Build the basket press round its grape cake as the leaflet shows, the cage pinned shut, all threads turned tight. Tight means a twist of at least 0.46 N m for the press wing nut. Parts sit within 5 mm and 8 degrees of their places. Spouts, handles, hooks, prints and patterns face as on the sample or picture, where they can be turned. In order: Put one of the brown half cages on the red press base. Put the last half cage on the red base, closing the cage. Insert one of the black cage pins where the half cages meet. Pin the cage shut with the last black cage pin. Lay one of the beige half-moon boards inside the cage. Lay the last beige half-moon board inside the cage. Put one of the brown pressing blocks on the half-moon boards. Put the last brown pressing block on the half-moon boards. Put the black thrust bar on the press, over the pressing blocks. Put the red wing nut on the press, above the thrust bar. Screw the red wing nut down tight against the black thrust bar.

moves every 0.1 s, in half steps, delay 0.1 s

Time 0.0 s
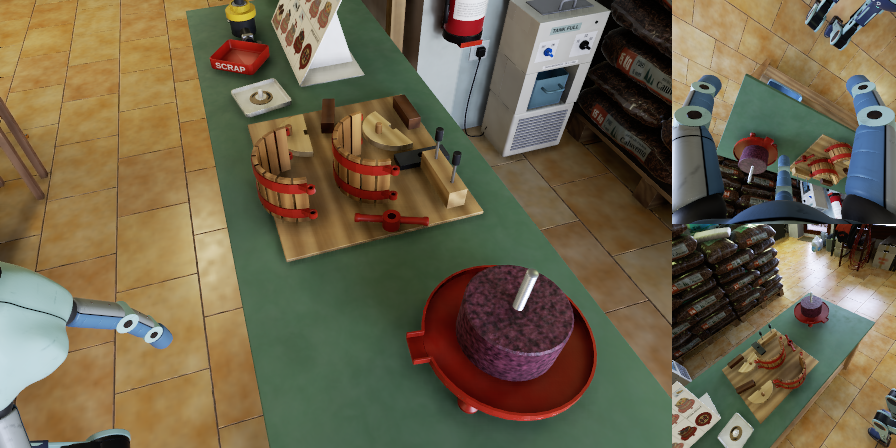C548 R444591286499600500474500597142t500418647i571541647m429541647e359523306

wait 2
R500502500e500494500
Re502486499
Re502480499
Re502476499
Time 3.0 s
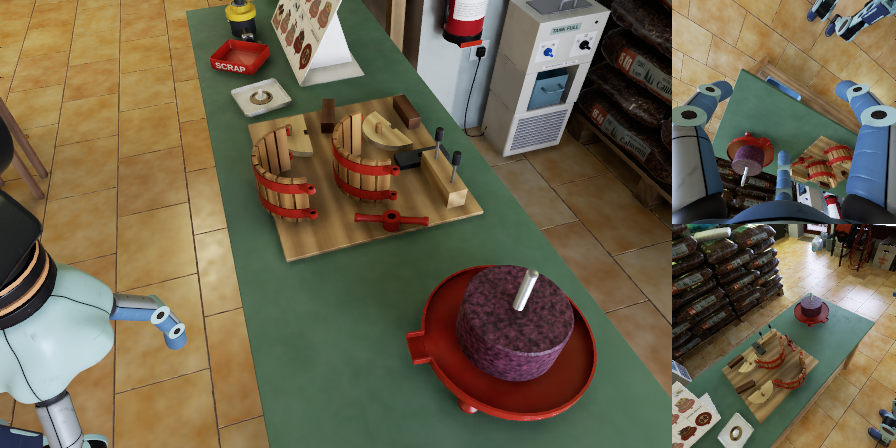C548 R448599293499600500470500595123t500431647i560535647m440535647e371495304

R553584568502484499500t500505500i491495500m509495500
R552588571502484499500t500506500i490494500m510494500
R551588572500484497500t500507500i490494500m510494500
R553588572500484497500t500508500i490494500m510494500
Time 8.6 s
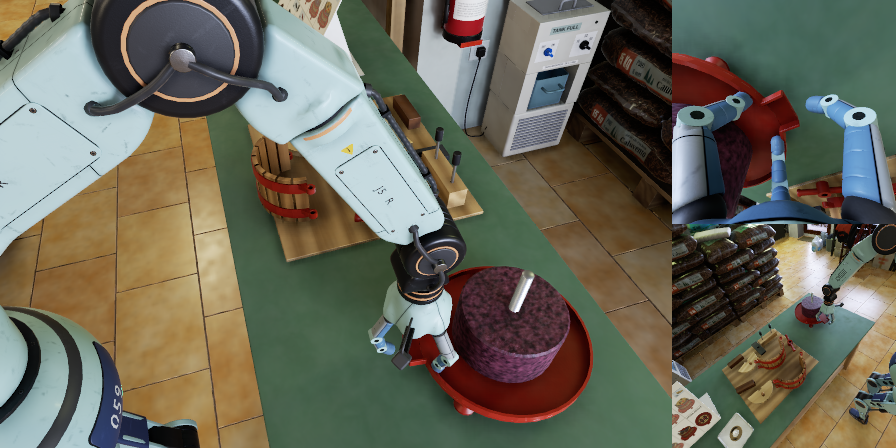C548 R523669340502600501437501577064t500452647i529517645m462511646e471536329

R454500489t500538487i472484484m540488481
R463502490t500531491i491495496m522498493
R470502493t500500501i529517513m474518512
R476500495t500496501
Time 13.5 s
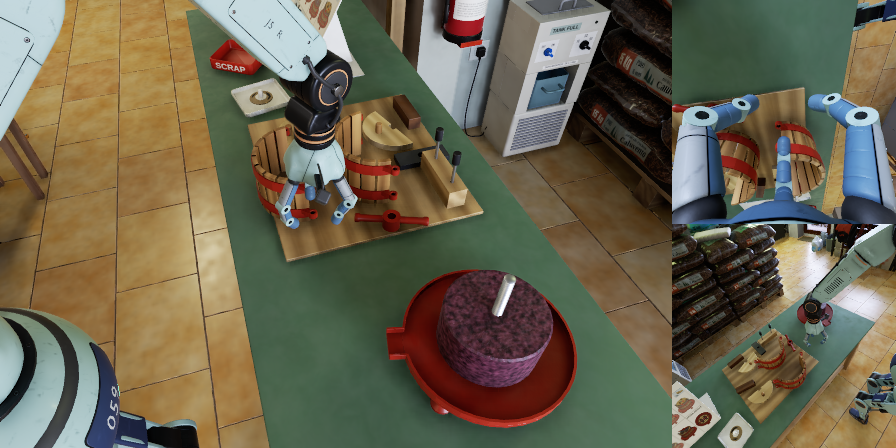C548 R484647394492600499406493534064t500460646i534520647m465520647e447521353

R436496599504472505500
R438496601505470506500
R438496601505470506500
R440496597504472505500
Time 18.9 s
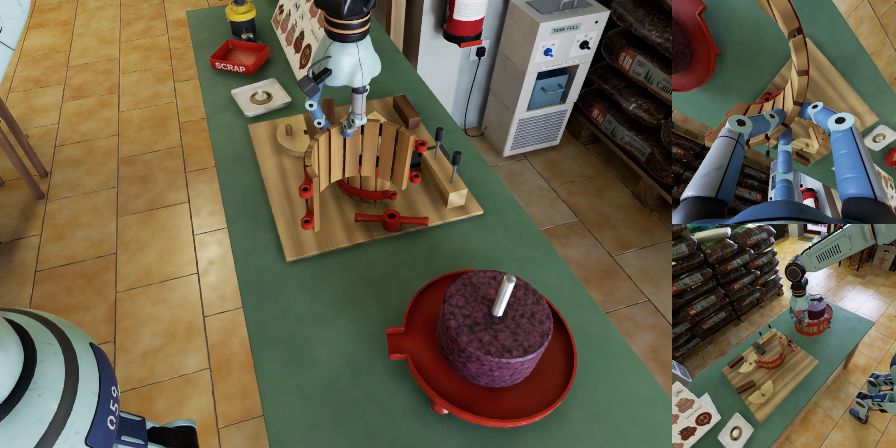C548 R502613400496600499462500593018t500494646i518514649m482512648e443515349

R582482432497568492500
R582482432498568491500
R583482431500568493500
R583482431501568492500
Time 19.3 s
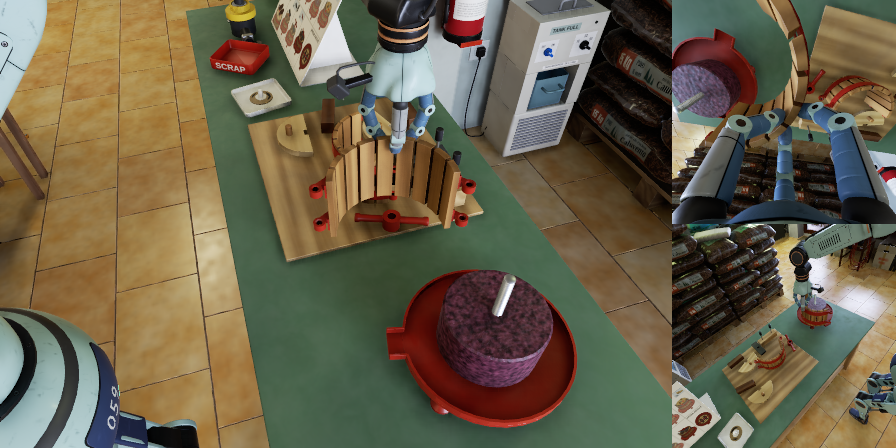C548 R520609385501600498513502599018t500494646i518514649m482512648e450517343

R582482432501568492500
R582482432501568492500
R583482431502570493500
R585482433504570492500
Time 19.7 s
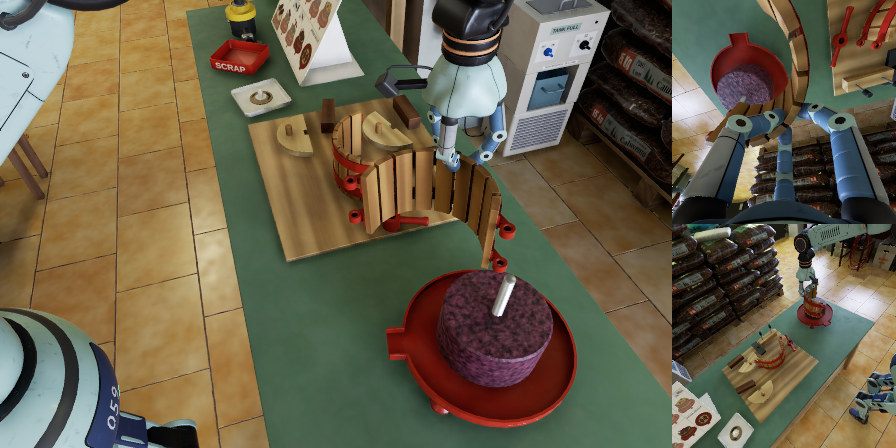C548 R538605370505600498560499580018t500494646i518514649m482512648e457522338

R583482434506568491500
R582482432506568491500
R583482431507568492500
R582488432507566492500
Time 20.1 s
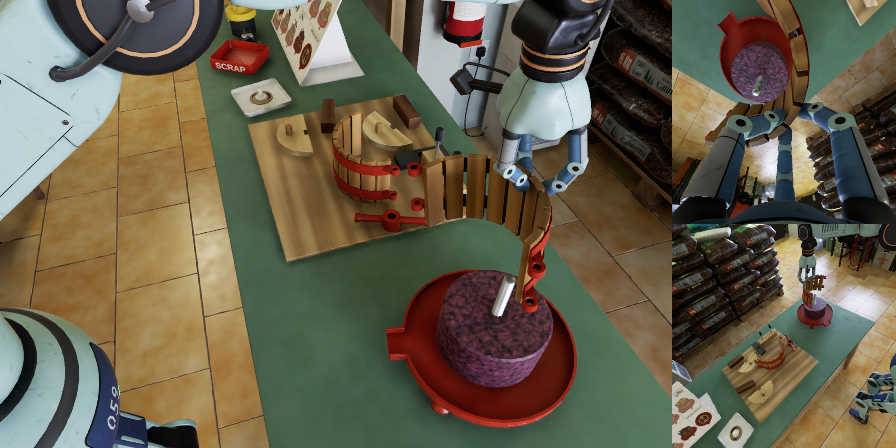C548 R557602355510599498592492539018t500494646i518514649m482512648e467531333

R577514436507562492500
R570542443507556492500
R549574462505540494500
R524594482502518496500
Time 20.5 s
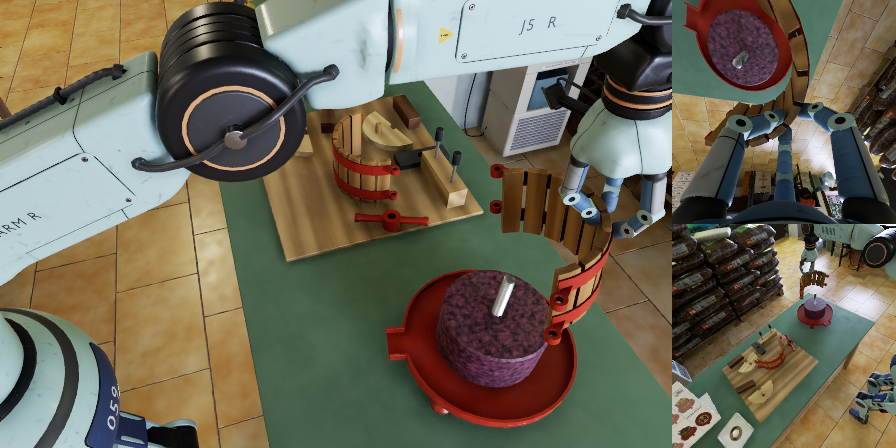C548 R573605341514599498599486493018t500494646i518514649m482512648e480554327

R508578497500506497500
R501552502
R500522503
hold
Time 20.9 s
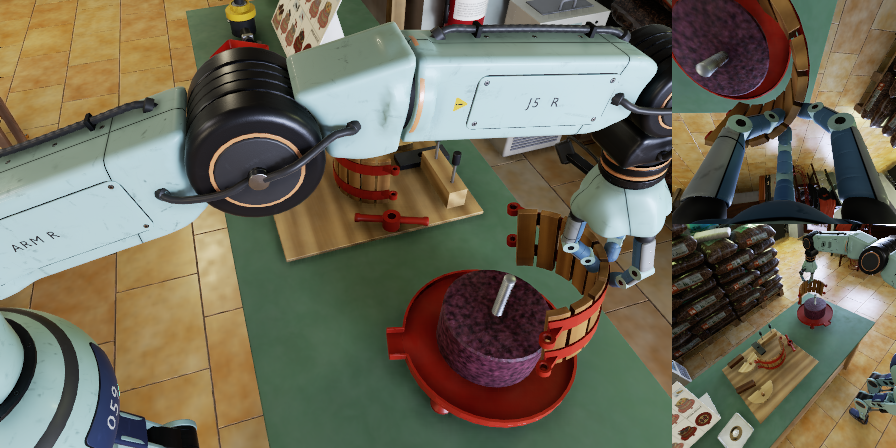C548 R576622338515599497597485484018t500494646i518514649m482512648e481558326

hold
R500496500
hold
hold
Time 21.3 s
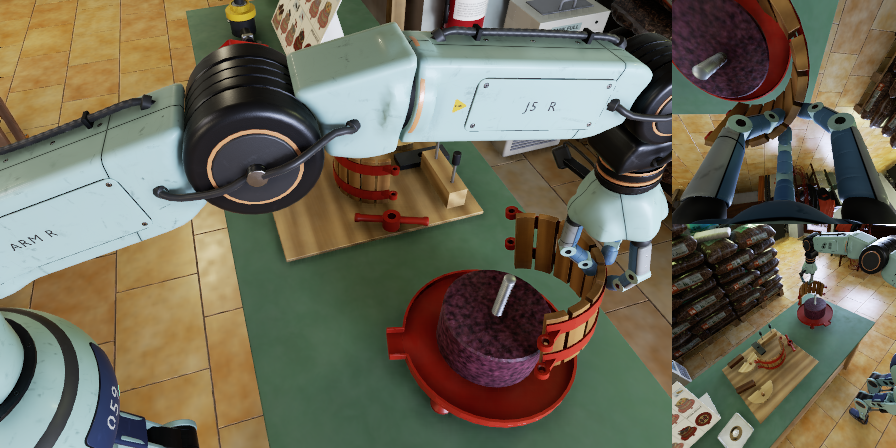C548 R576623338515599497597484484018t500494646i518514649m482512648e481557326

R500486500501500502500
R494476499501498504500
R474484495503492518500
R453500490507488530500
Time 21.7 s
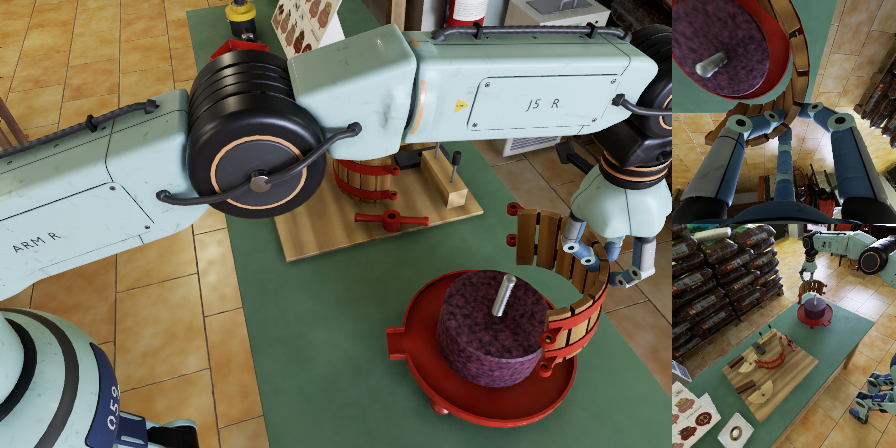C548 R576620338514599497598486485018t500494646i518514649m482512648e481558326

R454510489506490528500
R465508493504494519500
R479504498503496510500
hold
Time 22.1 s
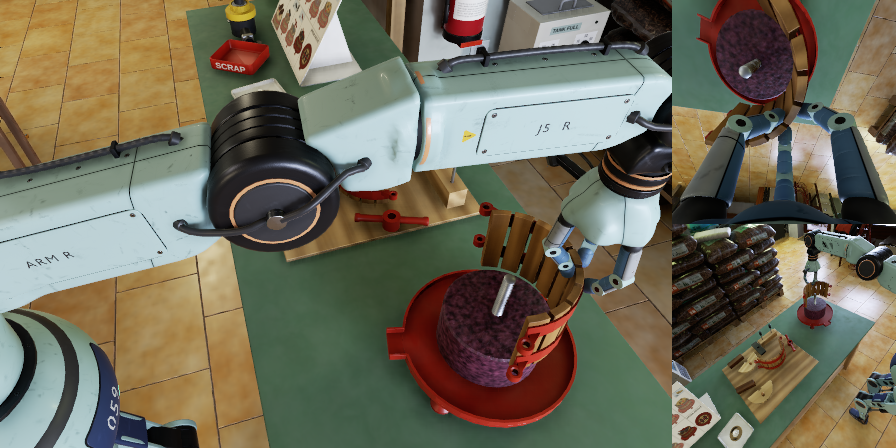C548 R568622337497600502600503491018t500494646i518514649m482512648e484566324

hold
hold
hold
hold
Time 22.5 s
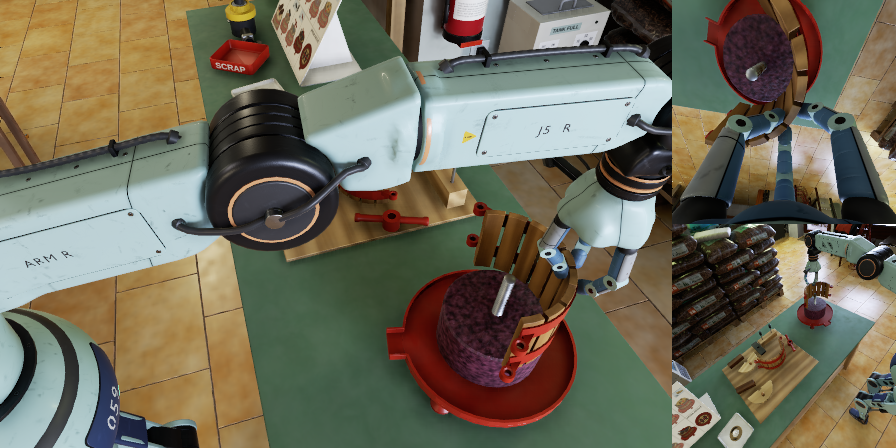C548 R567622337495600502600505492018t500494646i518514649m482512648e484565324

hold
R497498500
hold
hold
R497500500
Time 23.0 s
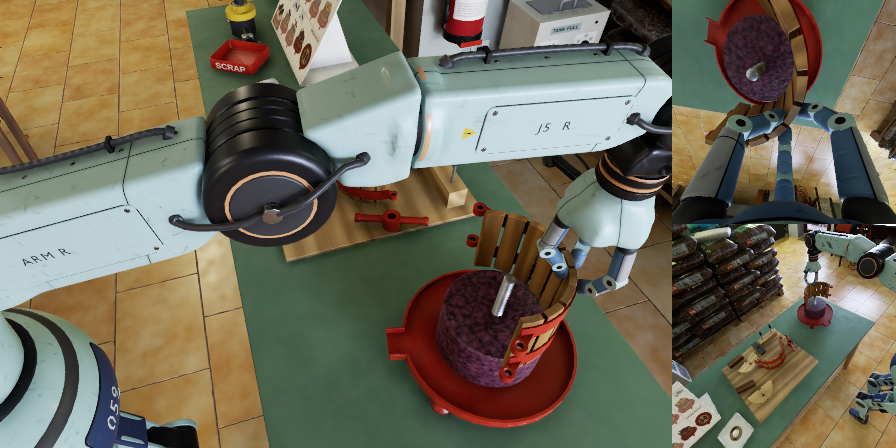C548 R566621337495600502600505492018t500494646i518514649m482512648e483564324

hold
hold
hold
R497498500500500503500
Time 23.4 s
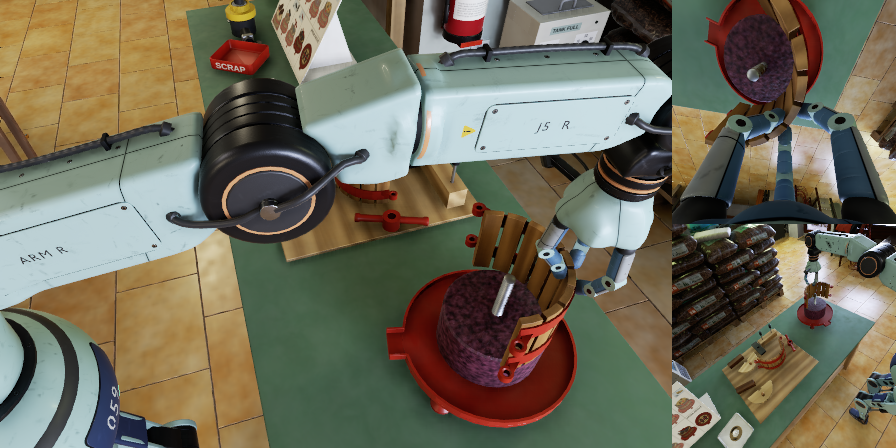C548 R566622337495600502600505492018t500494646i518514649m482512648e483563324

R494498499
R493500500501500504500
R493496500
hold
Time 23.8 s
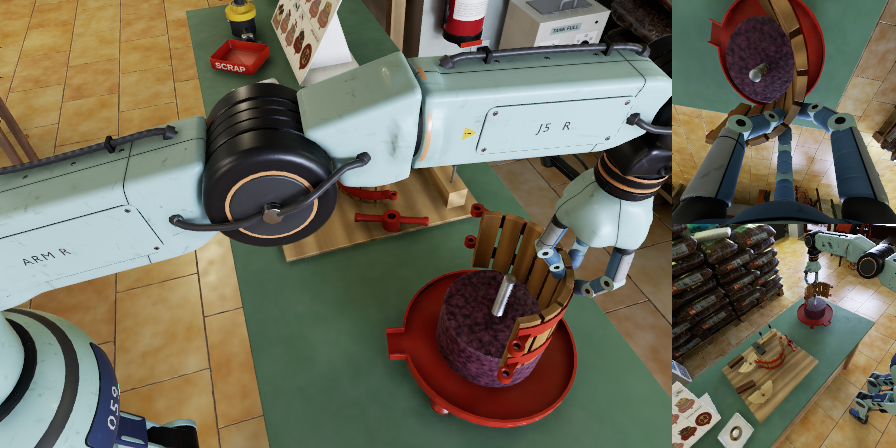C548 R565621337494600502599507492018t500494646i518514649m482512648e484565324

hold
hold
hold
hold
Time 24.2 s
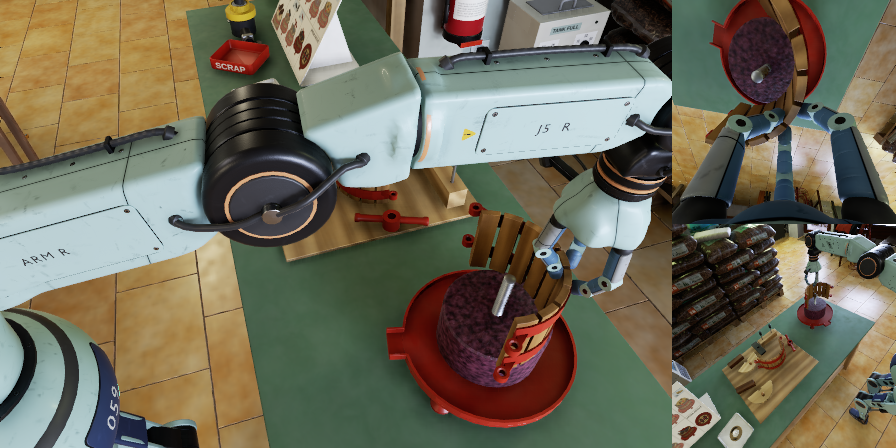C548 R565622337493600502599507492018t500493646i518514649m482512648e483564324

hold
R496498498501500502500
hold
R494498499501500504500
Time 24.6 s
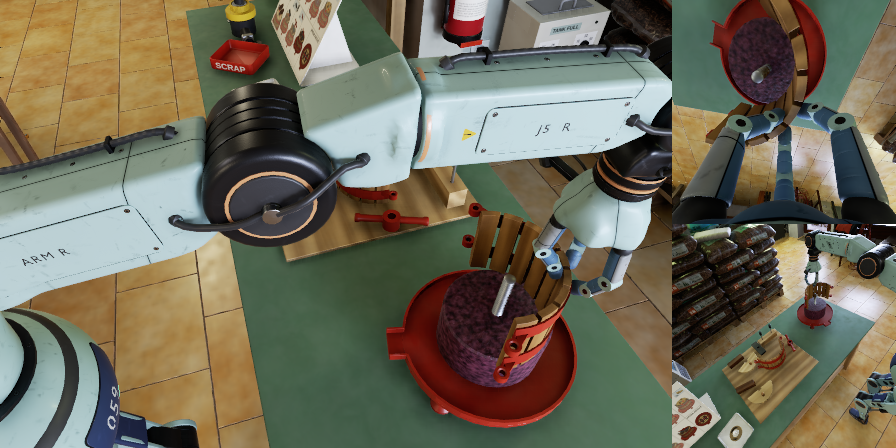C548 R565622337493600502599508492018t500493646i518514649m482512648e483564324

R492500499
hold
R494494499501500502500
hold
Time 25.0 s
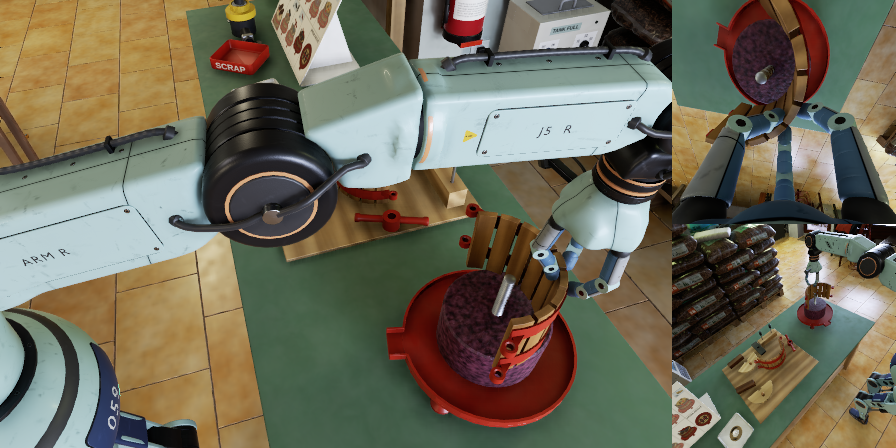C548 R564622336491600503599509492018t500493646i518514649m482512648e483564324

hold
hold
hold
hold
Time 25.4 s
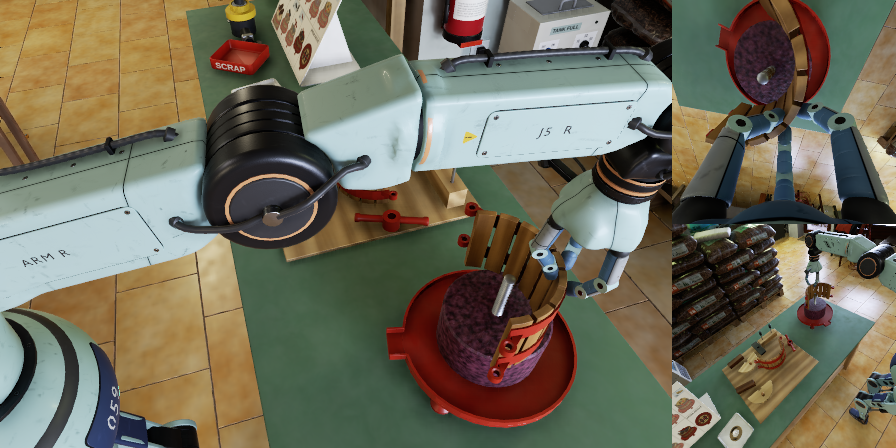C548 R563622336490599503599510492018t500493646i518514648m482512648e483564324

R508498501499500496500
R518496504499500488500
R528496504500500483500
R534494505502500479500
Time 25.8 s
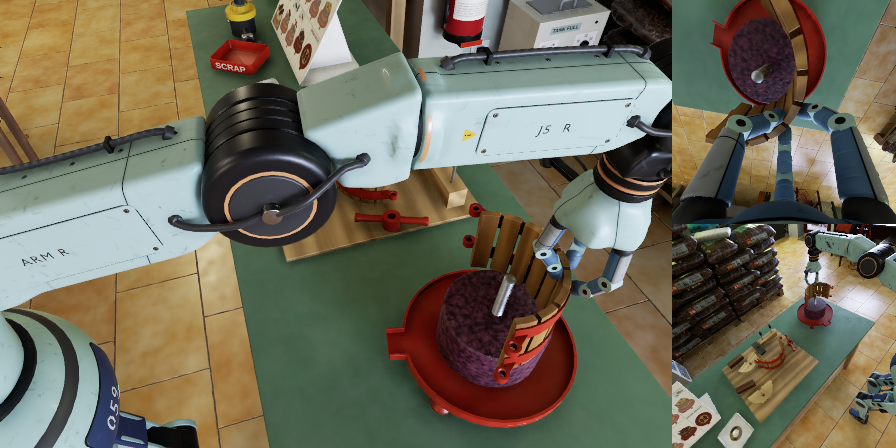C548 R566622337494600503600506492018t500493646i518514648m482512648e483563324

R532496506500500480500
R524494505501500484500
R512496503501500492500
hold
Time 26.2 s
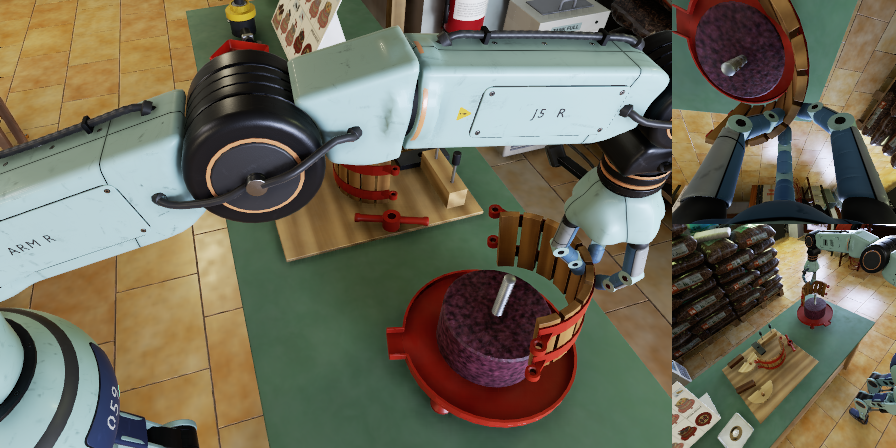C548 R572621338508600503599492492018t500493646i518514648m482512648e481557324

hold
hold
hold
R501510502
R502524503500498500500
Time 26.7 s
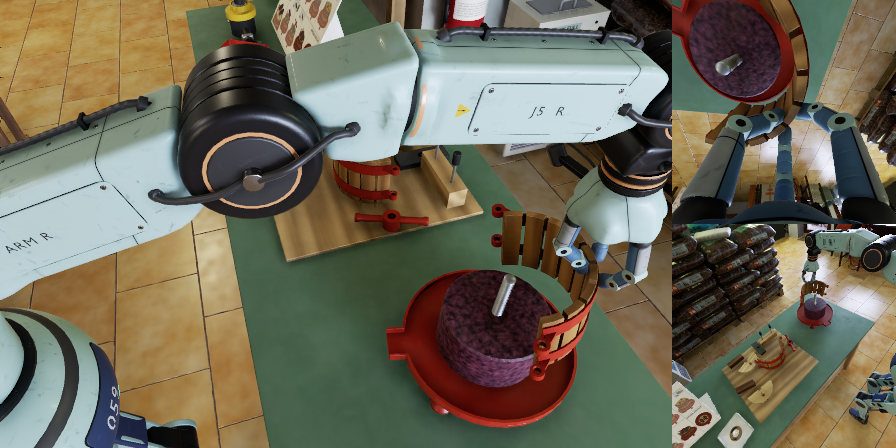C548 R573621338509600503599491492018t500493646i518514648m482512648e481556324

R502536503
R501544502
R500552500
R500554500
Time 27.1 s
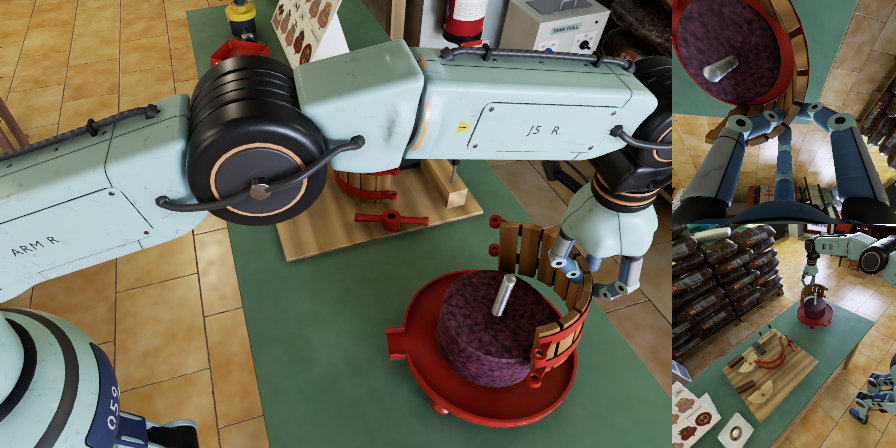C548 R574629338510600503599491493018t500493646i518514648m482512648e482559325

R500546500
R500542500
R500534500
R500524500
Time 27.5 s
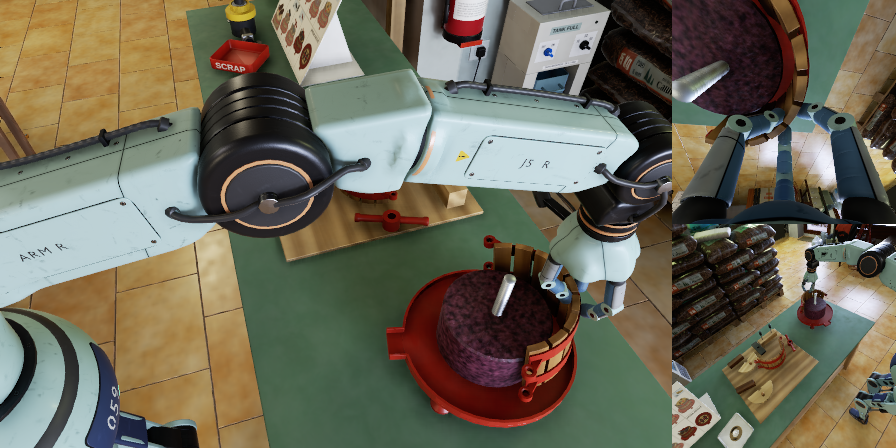C548 R574640338509600503599491493018t500493646i518514648m482512648e483563325

R503518500499500498500
R506514501
R507514500498500501500
R507514500498502501500
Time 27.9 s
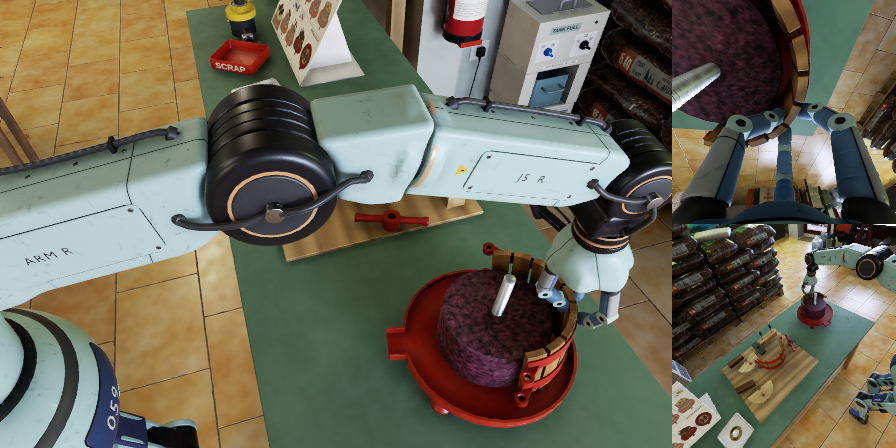C548 R575644339510599502599490493018t500494646i518514649m482512648e483566325

R503510500
hold
hold
hold
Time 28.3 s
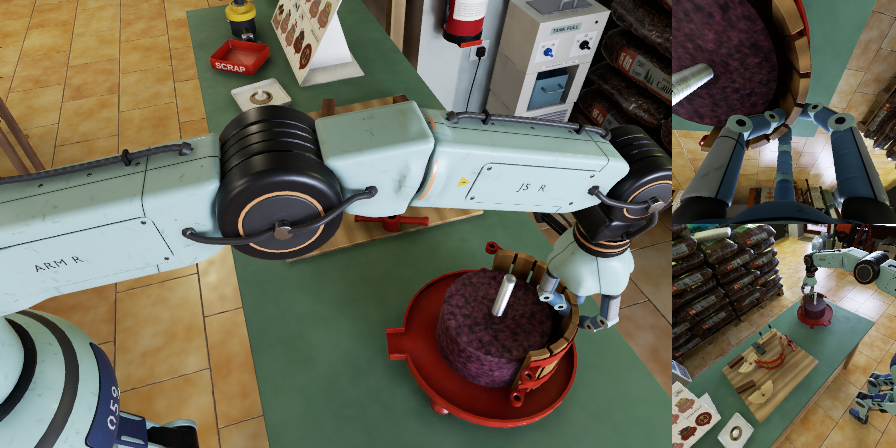C548 R575646339510600501599491492018t500494645i518515649m482512648e484570325

Rt500506495i510506500m489506500
Rt500486500i512507499m489506499
Rt500488498i511505499m490505498
Rt500486500i513504499m488505499
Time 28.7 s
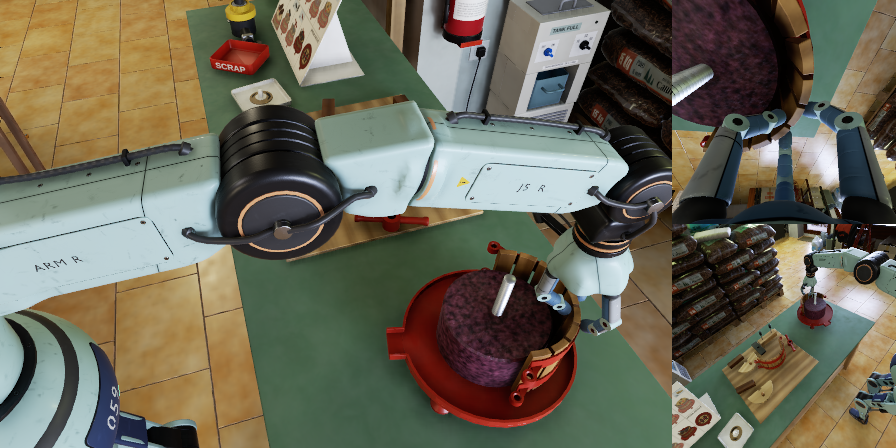C548 R575646339510600501599491492033t500490644i525520648m474516648e484570325

R500502500t500495502i505500500m495502500
Rt500500503i500497499m499500500
Rt500503502m503498500
Ri497497499
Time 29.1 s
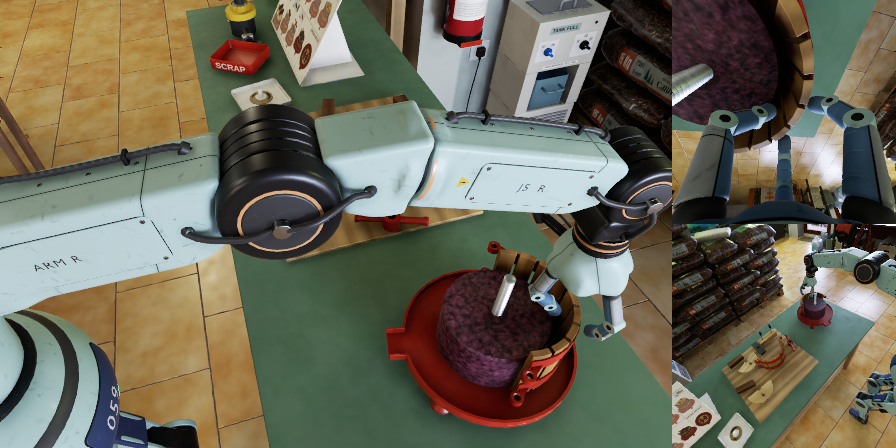C548 R575646339510600502599490492045t500482646i531520647m468519647e484570325

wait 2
Ri499498500
hold
R502500499
Ri499497500
R502500499i498497499
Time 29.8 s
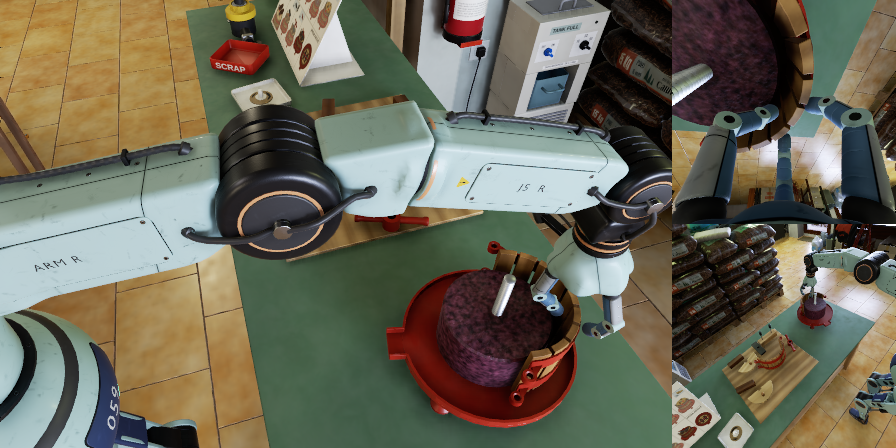C548 R575646339510600502599490492040t500484646i530518647m471517647e484570325

hold
hold
R500498500i498499499
Ri499500499
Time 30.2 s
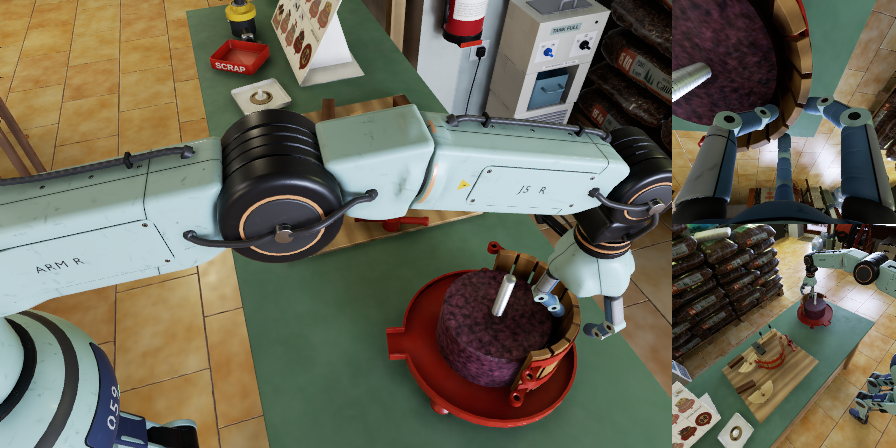C548 R576646338510600502599490492039t500484646i529516646m471517647e484571325

R500500503i499501500
R499504508i501502501
R497506510500498503500i502502501
R494506509499498506500i501500501
R494506505500498507500
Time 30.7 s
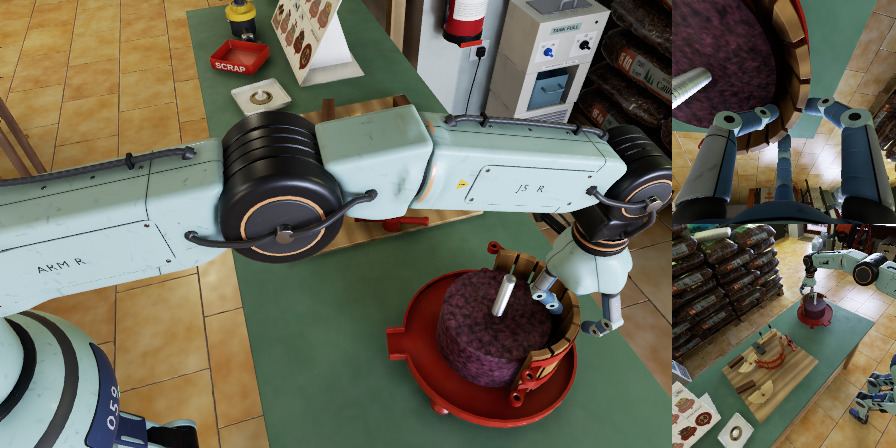C548 R575647340509600501599491493040t500484646i529518647m471517647e485573326

R494502502500498507500i500498500e502568499
R493502500i500498499m500499499e504564499
R494502499500500503500i499497498m500498499e500534500
Ri499496498
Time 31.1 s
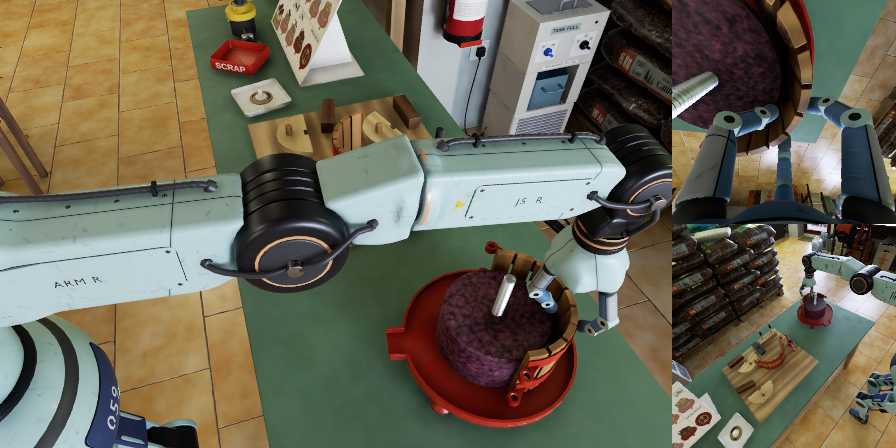C548 R574647340505600502600495494040t500484646i530518647m471517647e485585326

hold
Rm500500501
Ri499499501
Ri499501502
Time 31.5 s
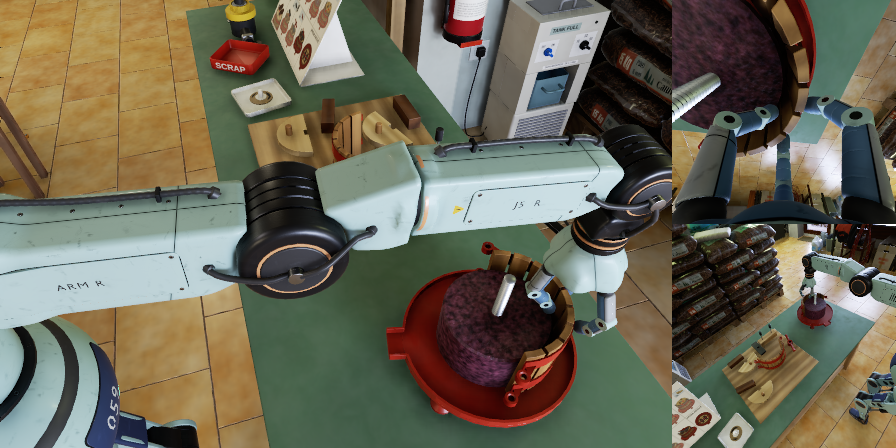C548 R574648340504600501600496494039t500484646i529515645m470516647e485586326

R498498501i499503503e500462500
R494496499i499504502e497426500
R490494500e496426501
R489498498i500500499m500500499e497448500
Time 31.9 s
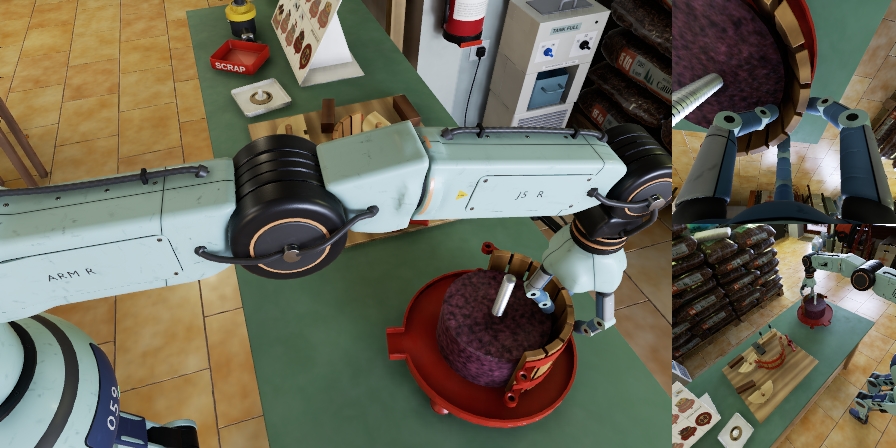C548 R573647340504600501600496494040t500484646i529519648m470517647e485579326

Ri501498498m501500498e497472500
Rm501499498
R503498500i501496498m501499499
R504498499i501495498
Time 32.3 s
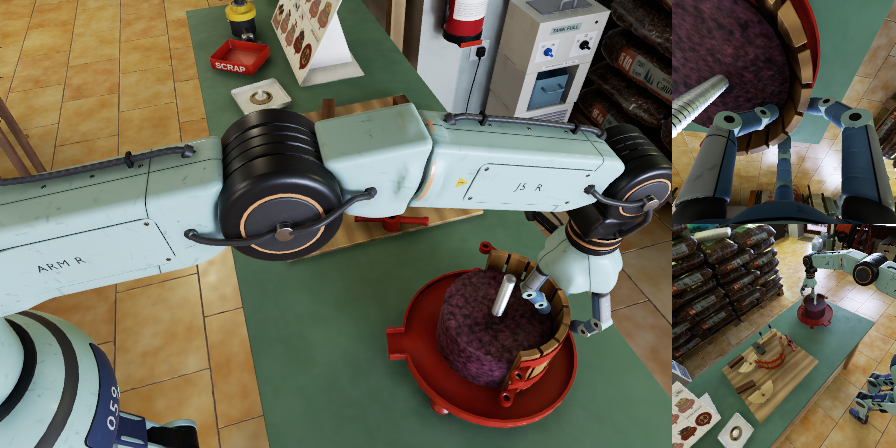C548 R572647340504600501600496494040t500484646i529518647m471517646e484572326

Rm500500501
Ri499498499
Ri498500501
Ri497503502
R501500502i497504503
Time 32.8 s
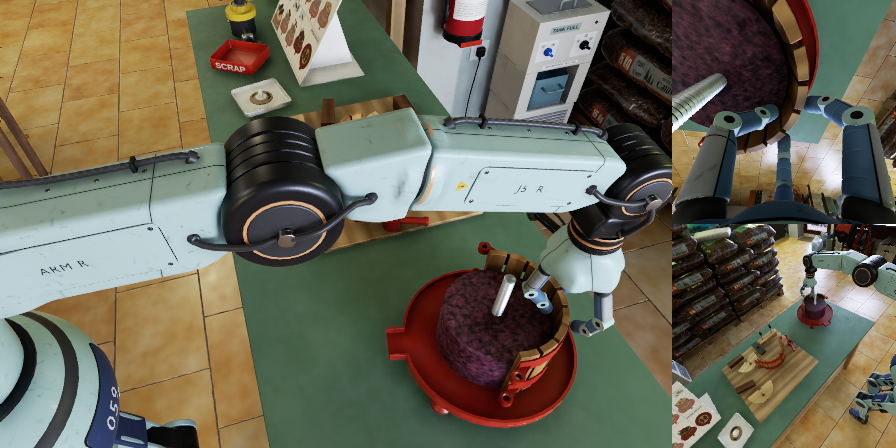C548 R572647340504600501600496494040t500484646i530515646m471517646e484574326

R504500502i499503501
R506496501i501500499
R502482499501498502500
R499464498
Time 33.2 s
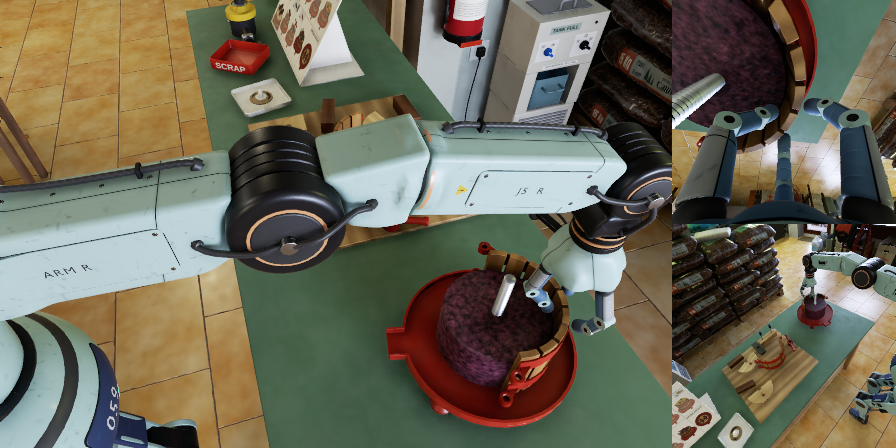C548 R573647340504600501600496494040t500484646i528518647m471517646e485577326

R496432501500498500500i501499500
R490410510500492500500
R472430540499470498500
R457462569497446500500
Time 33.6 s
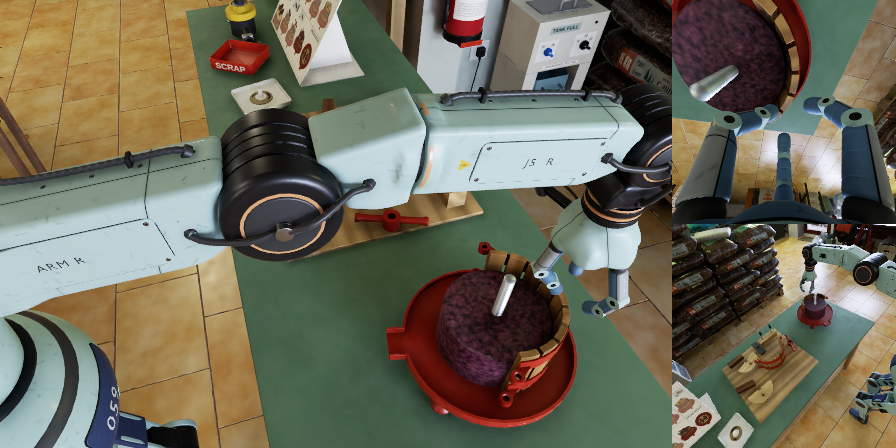C548 R572633341504600502600496497040t500484646i529517647m471517646e484570326

R445486583496434501500
R443502584497432500500
R443508584497432500500
R443510584498432501500
